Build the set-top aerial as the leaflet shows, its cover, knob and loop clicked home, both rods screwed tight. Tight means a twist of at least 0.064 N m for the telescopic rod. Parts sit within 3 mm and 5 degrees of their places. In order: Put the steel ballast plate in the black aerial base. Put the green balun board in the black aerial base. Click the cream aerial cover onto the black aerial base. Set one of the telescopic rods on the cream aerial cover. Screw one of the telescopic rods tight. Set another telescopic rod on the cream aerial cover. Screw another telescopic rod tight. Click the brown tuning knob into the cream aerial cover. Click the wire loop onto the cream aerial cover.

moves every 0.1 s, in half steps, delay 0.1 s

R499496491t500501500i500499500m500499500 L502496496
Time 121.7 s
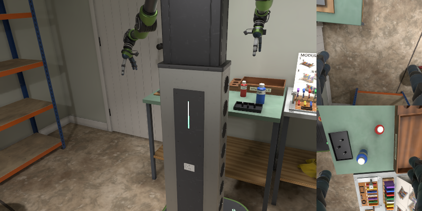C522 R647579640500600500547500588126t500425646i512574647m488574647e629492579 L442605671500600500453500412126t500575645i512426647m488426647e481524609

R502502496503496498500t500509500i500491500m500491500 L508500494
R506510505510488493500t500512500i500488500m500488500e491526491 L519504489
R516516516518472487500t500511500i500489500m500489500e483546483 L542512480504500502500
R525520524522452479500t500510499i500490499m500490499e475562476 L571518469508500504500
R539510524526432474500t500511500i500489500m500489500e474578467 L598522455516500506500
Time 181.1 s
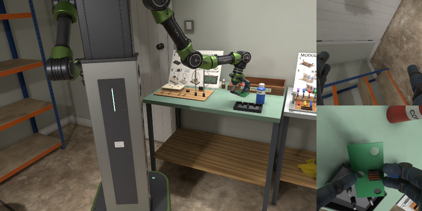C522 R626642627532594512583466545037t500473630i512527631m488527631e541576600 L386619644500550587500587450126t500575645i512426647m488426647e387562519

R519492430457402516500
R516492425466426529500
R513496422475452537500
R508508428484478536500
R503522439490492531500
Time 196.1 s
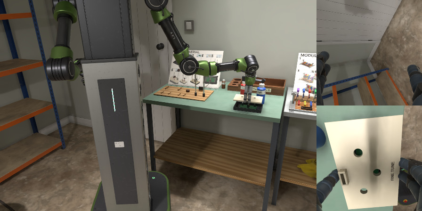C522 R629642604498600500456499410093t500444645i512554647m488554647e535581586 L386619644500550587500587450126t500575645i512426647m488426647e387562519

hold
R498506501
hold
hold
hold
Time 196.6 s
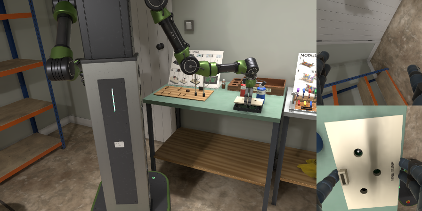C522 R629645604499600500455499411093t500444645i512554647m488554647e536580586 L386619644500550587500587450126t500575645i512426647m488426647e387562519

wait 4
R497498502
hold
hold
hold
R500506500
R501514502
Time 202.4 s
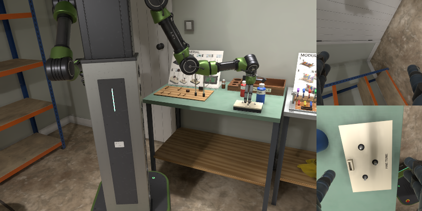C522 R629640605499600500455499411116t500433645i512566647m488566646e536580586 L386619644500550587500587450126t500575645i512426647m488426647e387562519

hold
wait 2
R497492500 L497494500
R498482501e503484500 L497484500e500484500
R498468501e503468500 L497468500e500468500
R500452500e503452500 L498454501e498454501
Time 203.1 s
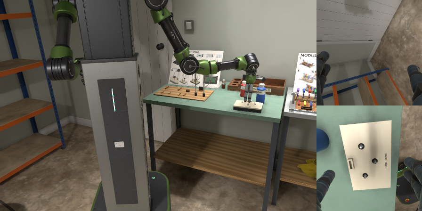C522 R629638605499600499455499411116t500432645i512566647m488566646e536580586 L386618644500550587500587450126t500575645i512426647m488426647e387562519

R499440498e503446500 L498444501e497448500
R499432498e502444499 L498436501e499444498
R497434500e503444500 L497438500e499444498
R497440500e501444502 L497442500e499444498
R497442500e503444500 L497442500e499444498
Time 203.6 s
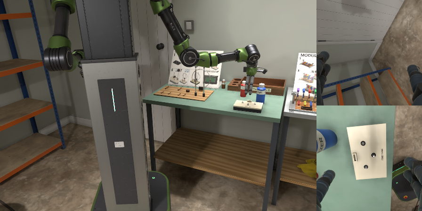C522 R629626605499600500455499411116t500432645i512566647m488566646e536569586 L386605644500550587500587450126t500575645i512426647m488426647e387551519

R498442501e503444500 L497442500e499444498
R498444501e503444500 L497446500e499444498
R498446501e503444500 L497448500e498446501
R497446500e503444500 L498448501e498446501
R497442500e503444500 L498444501e497444500
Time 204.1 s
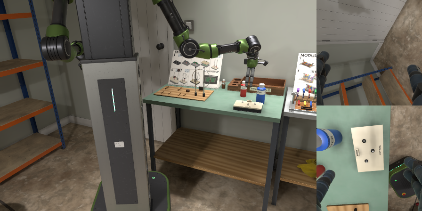C522 R629615605499600499455499411116t500432645i512566647m488566646e536558586 L386594644500550587500587450126t500575645i512426647m488426647e387540519

R497442500e503444500 L498446501e497444500
R497442500e503444500 L497446500e499444498
R497444500e503444500 L497446500e499444498
R498444501e503444500 L497444500e499444498
R498444501e503444500 L497446500e499444498
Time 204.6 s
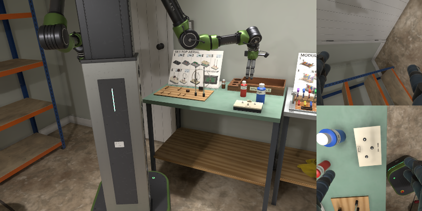C522 R629603605499600499455499411116t500432645i512566647m488566646e536546586 L386582644500550587500587450126t500575645i512426647m488426647e387528519

R498452501e503444500 L497454500e498446501
R497462500e503452500 L497466500e498454501
Re503468500 L498480501
hold
hold
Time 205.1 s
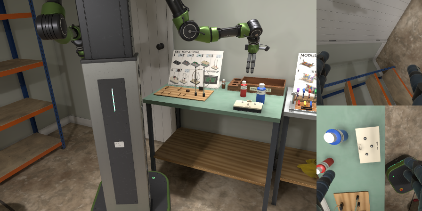C522 R629595605499600499455499411116t500432645i512566647m488566646e536536586 L386575644500550587500587450126t500575645i512426647m488426647e387518519

L497498500
hold
hold
hold
R492498506500492500500t500508500i500493500m500492500
R483498514499482498500t500514500i500488500m500487500
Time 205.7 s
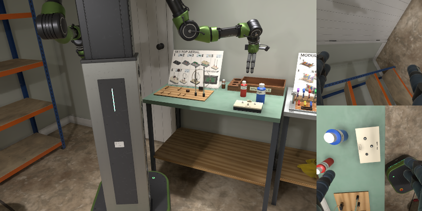C522 R629595605499600500455499411116t500432645i512566647m488566646e535535586 L386574644500550587500587450126t500575645i512426647m488426647e388517519

R468500528498462497500t500513500i500488500m500487500
R453502538497442495500t500513500i500488500m500487500
R441504549496420488500t500513500i500488500m500487500
R434504552496404483500t500513500i500488500m500487500
R433504555494394477500t500513500i500488500m500487500
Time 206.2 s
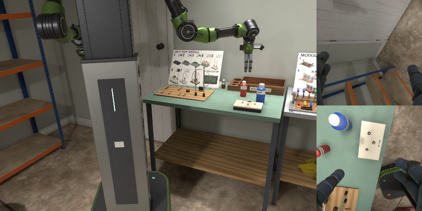C522 R623596611503600498483498401081t500451645i512549647m488548646e532537587 L386574644500550587500587450126t500575645i512426647m488426647e388517519

R434504552493390476500t500513500i500488500m500488500
R439504548490388473500t500512500i500488500m500488500
R442504546489388471500t500510500i500488500m500489500
R444504545486388470500t500505500i500495500m500495500
R445504544485390469500t500504500i500495500m500496500
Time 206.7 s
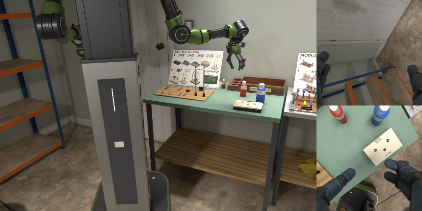C522 R610597621522597501557488418045t500469645i512532647m488530646e523540590 L386574644500550587500587450126t500575645i512426647m488426647e387517519

R447504543484390470500t500504500m500497500
R450502540481390469500t500513497i500489498m500490498
R452500539479390471500t500503499i500497499m500497499
R452500539479390471500t500497501i500500501m500501501
R452500539478390472500i500503501
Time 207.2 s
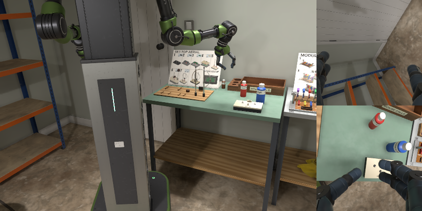C522 R600597630538591514592464485025t500480644i512523646m488522645e514542591 L386574644500550587500587450126t500575645i512426647m488426647e387517519

R453500538476390473500m500503501
R456500538474390474500i500501500
R456500538474388477500
R458498537472388481500
R458498537471388484500
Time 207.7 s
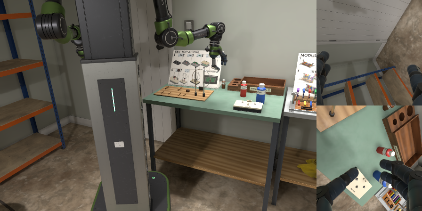C522 R591598639538587530564451559036t500473646i512526647m488526647e506543590 L385574644500550587500587450126t500575645i512426647m488426647e387517519

R461494538471388486500
R461496538472388488500
R459494536471388491500
R459494536472388495500
R461492538472388498500
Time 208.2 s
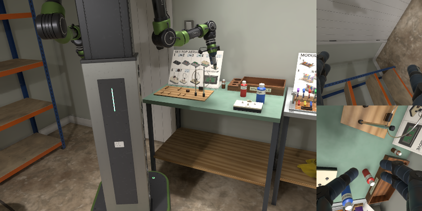C522 R583597647519592536494465593036t500473646i512526647m488526647e504543590 L386574644500550587500587450126t500575645i512426647m488426647e387517519

R461492538471388501500
R461492538472388505500
R459492539473388507500
R458492542474388508500
R456490541475386510500
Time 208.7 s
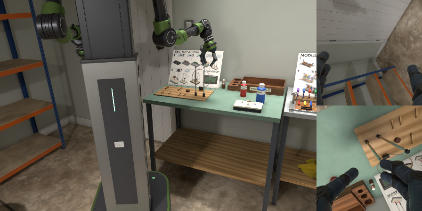C522 R574596655493598521426481564036t500473646i512526647m488526647e505543593 L385574644500550587500587450126t500575645i512426647m488426647e387517519

R452488543478386513500
R449488546478388513500
R446488545482398513500
R450488543487412509500
R460490533493434507500
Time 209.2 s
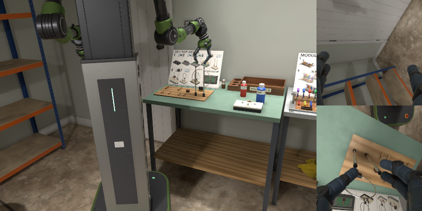C522 R564594664479597491403478494036t500473646i512526647m488526647e507542599 L386574644500550587500587450126t500575645i512426647m488426647e387517519

R470492524498456504500
R484494512500476503500
hold
R497498500
hold
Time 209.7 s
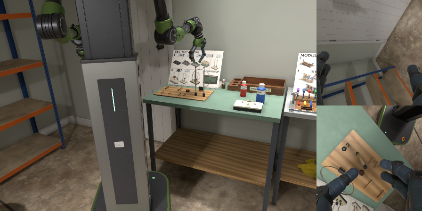C522 R558593669480596481410474464036t500473646i512526647m488526647e507542601 L385574644500550587500587450126t500575645i512426647m488426647e387517519

hold
R498510501t500506500i500495500m500495500
R498524501502502499500
R500544500i500495500m500495500
R499556498t500506500i500495500m500495500
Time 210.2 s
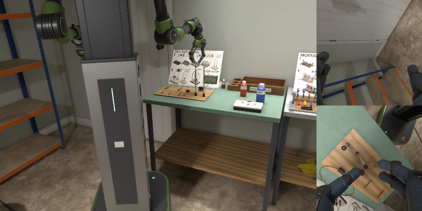C522 R558595669480596481410475464027t500478646i512522647m488522647e507542601 L385574644500550587500587450126t500575645i512426647m488426647e387517519

R499554498t500505500i500495500m500495500
R499542498t500506500i500495500m500495500
R499524498t500506500i500495500m500495500
Rt500506500i500495500m500495500
Rt500506500i500495500m500495500
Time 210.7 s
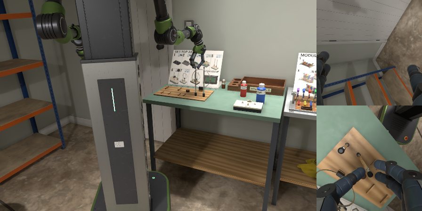C522 R558604669480596481410475465013t500486646i512516647m488516647e507542601 L386574644500550587500587450126t500575645i512426647m488426647e387517519

Rt500506500i500495500m500495500
Rt500506500i500495500m500495500
Rt500505500i500494500m500495500
Rt500500499i500494500m500500499
Rt500503499i500499500m500497499
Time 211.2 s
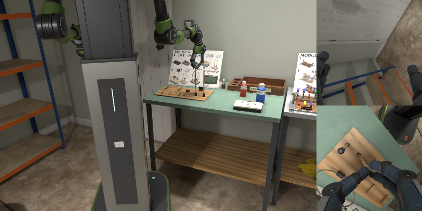C522 R558604669481596482410475465001t500492646i512508647m488512648e507542601 L385574644500550587500587450126t500575645i512426647m488426647e387517519

Rt500507496i500497498m500493497
Rt500512494i500495496m500489496
Rt500514493i500492496m500487495
Rt500512495i500494497
hold
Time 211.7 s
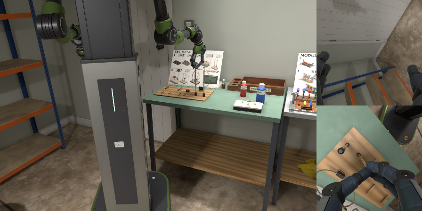C522 R558604669480596482410475465000t500495644i512503644m488512647e507542601 L385574644500550587500587450126t500575645i512426647m488426647e387517519

Rm500486494
hold
Rt500510495
hold
hold
hold
R500500497
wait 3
R499496498
hold
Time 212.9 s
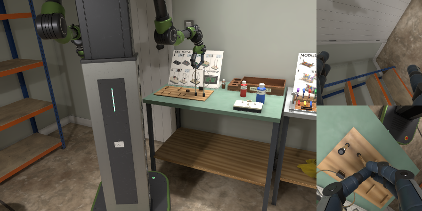C522 R558604669480596482410475465000t500495645i512503644m488512647e507542600 L385574644500550587500587450126t500575645i512426647m488426647e387517519

R499490498
R499486498
R499478496
R503472490
R506466481
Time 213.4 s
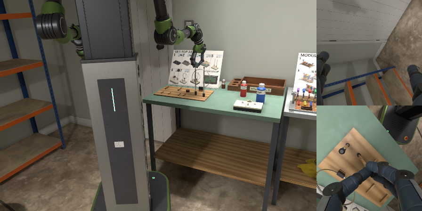C522 R558602669481596482410475464000t500495645i512503644m488512647e506542600 L385574644500550587500587450126t500575645i512426647m488426647e387517519

R512462472
R520462459500502500500
R531464446500504500500
R543468436500508500500
R554472428498510501500
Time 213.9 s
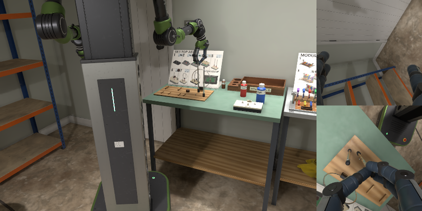C522 R562595661480596482409475466000t500495645i512503644m488512647e505543597 L385574644500550587500587450126t500575645i512426647m488426647e387517519

R567478421497514500500
R577482421497516500500
R583486424499522498500
R590488427500524500500
R594490429500528500500
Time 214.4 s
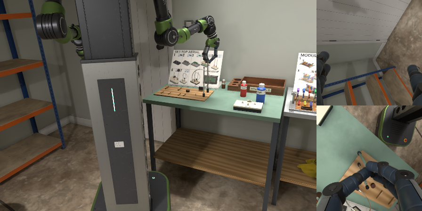C522 R577591646478596484406475477000t500495645i512503644m488512647e507543594 L386574644500550587500587450126t500575645i512426647m488426647e387517519

R597490429500530500500
R599492432499530498500
R599494432499530498500t500509496m500485493
R599496435499528498500
R599496435499526498500
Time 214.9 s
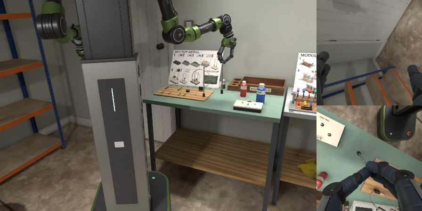C522 R598589631475596489403474497000t500495645i512503644m488512647e517541596 L386574644500550587500587450126t500575645i512426647m488426647e387517519

R599498435499522498500
R599500435499520498500
R594502436499516498500
R591504438500512497500
R583506444500508497500
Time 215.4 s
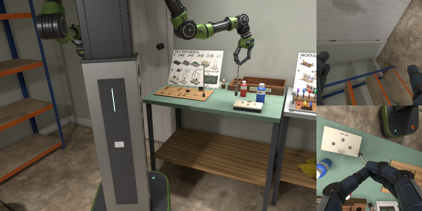C522 R618590618473596493404474512000t500495645i512503644m488511647e533536597 L386574644500550587500587450126t500575645i512426647m488426647e387517519

R575506450
R563504458 L497500500
R551504464499502498500
R536502475
R525502483
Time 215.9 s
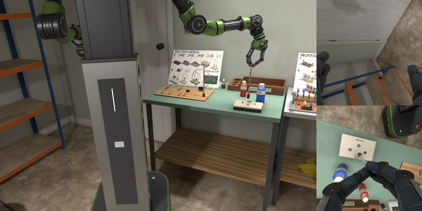C522 R633591608474596494404475515000t500495645i512503644m488511647e545529596 L386574644500550587500587450126t500575645i512426647m488426647e388517519

R515500490
hold
hold
R499498498
hold
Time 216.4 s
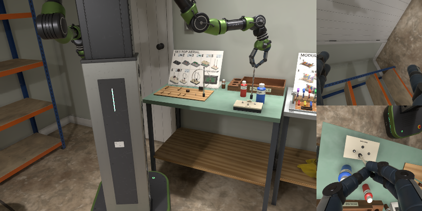C522 R636592606474596494404475515000t500495645i512503644m488511647e549527595 L386574644500550587500587450126t500575645i512426647m488426647e388517519

hold
R500500497
R502502496
R504502492
R506504488
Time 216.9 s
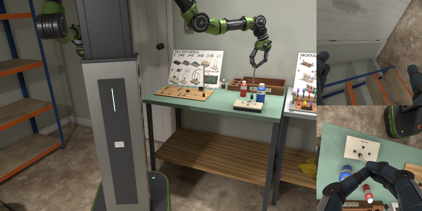C522 R636592606474596494404475515000t500495645i512503644m488511647e549527595 L386574644500550587500587450126t500575645i512426647m488426647e387517519

R510506486
R513510484
R513510484
R511510485
R509508489
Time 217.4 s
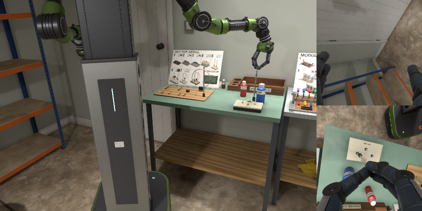C522 R639594603474596494404475515000t500495645i512503644m488511647e552525594 L386574644500550587500587450126t500575645i512426647m488426647e388517519

R506506491
hold
hold
hold
hold
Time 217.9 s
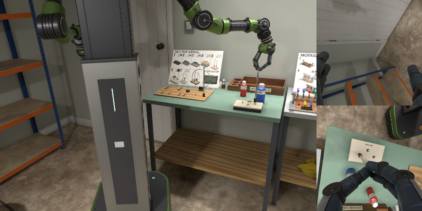C522 R640596602474596494404475515000t500495645i512503644m488511647e553524594 L386574644500550587500587450126t500575645i512426647m488426647e388517519

hold
hold
hold
hold
hold
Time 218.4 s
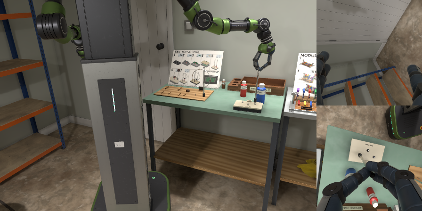C522 R640596602474596494404475515000t500495645i512503644m488511647e553524594 L386574644500550587500587450126t500575645i512426647m488426647e388517519

hold
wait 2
R498498501
hold
hold
R497498500
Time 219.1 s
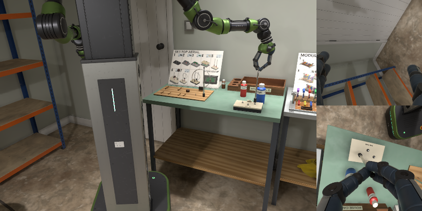C522 R640596602474596494404475515000t500495645i512503644m488511647e553524594 L386574644500550587500587450126t500575645i512426647m488426647e388517519

hold
hold
hold
R498498501
hold
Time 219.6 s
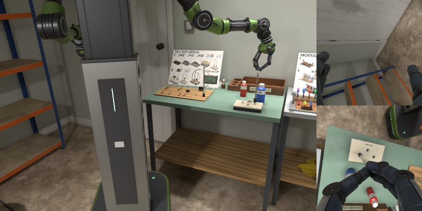C522 R640596602474596494404475515000t500495645i512503644m488511647e553524594 L386574644500550587500587450126t500575645i512426647m488426647e388517519

hold
R498498501
hold
R498498501
hold
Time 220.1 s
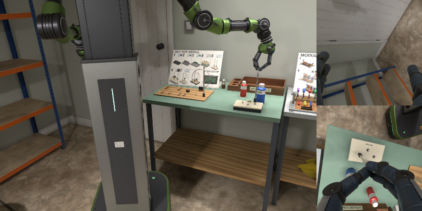C522 R640596602474596494404475515000t500495645i512503644m488511647e553524594 L386574644500550587500587450126t500575645i512426647m488426647e388517519

R498498501
hold
hold
hold
hold
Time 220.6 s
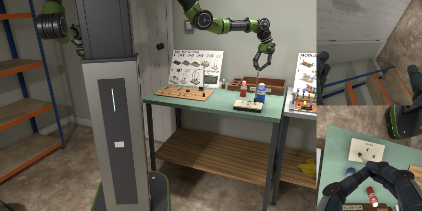C522 R640596602474596494404475515000t500495645i512503644m488511647e553524594 L386574644500550587500587450126t500575645i512426647m488426647e388517519

hold
hold
hold
hold
hold
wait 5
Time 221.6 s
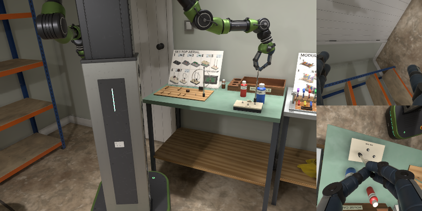C522 R640596602474596494404475515000t500495645i512503644m488511647e553524594 L386574644500550587500587450126t500575645i512426647m488426647e388517519

Rt500509496m500484493
hold
R499500498
hold
R499502498
R497502500
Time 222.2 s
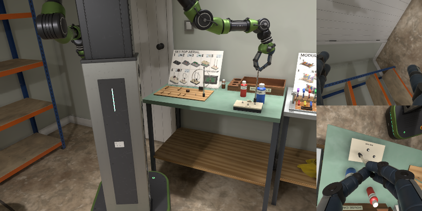C522 R640596602474596494404475515000t500494645i512503644m488511647e554524594 L386574644500550587500587450126t500575645i512426647m488426647e388517519

R497504500
R497506500
R497508500
R497508500
hold
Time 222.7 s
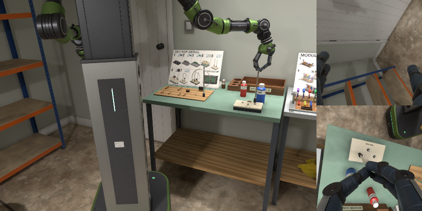C522 R640597602474596494404475515000t500496645i512503644m488508645e554523594 L386574644500550587500587450126t500575645i512426647m488426647e388517519

Rt500510495m500496499
Ri500495498
hold
Rm500496499
hold
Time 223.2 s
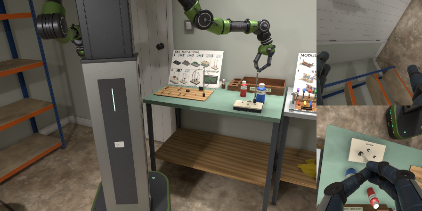C522 R640598602474596494404475515000t500498644i512504645m488503644e554524594 L386574644500550587500587450126t500575645i512426647m488426647e388517519

R497496500t500510495
R498492501i500494498
R498486501
R497484500
R497486500t500508496i500495498m500497499
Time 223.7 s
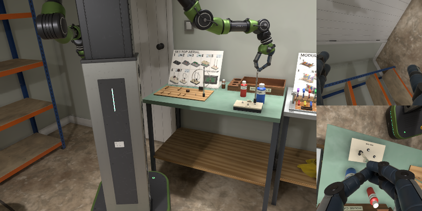C522 R640597602474596494404475515000t500498644i512504645m488503644e554524594 L386574644500550587500587450126t500575645i512426647m488426647e388517519

R497490500t500504498i500498499m500499500
hold
hold
R499498498t500506497i500496499m500498499
hold
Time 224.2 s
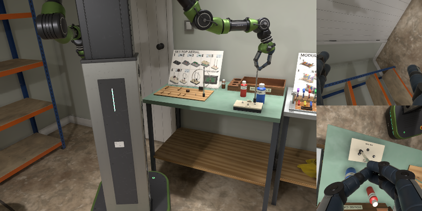C522 R640595602474596494404475515000t500498644i512505645m488504645e553524594 L386574644500550587500587450126t500575645i512426647m488426647e388517519

hold
hold
Rt500503498i500498499m500500501
hold
hold
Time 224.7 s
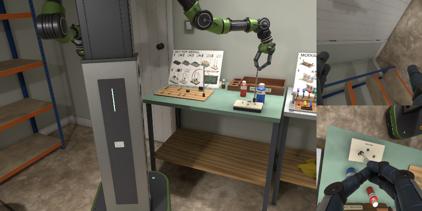C522 R640595602474596494404475515000t500497644i512505646m488504645e553524594 L386574644500550587500587450126t500575645i512426647m488426647e388517519

Rt500504498m500499499
Rt500505498i500497499m500497499
Rt500506497i500496498m500496498
Rt500507497i500495498
Rt500508496i500494497m500495497
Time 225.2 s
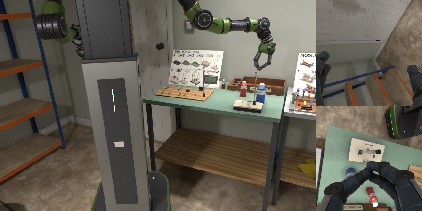C522 R640595602474596494404475515000t500498644i512505645m488504645e553524594 L386574644500550587500587450126t500575645i512426647m488426647e388517519

Rt500509495i500493497m500494497
Rt500503498i500497499m500498499
Rt500499501i500500501m500501501
Ri500501501m500502501
hold
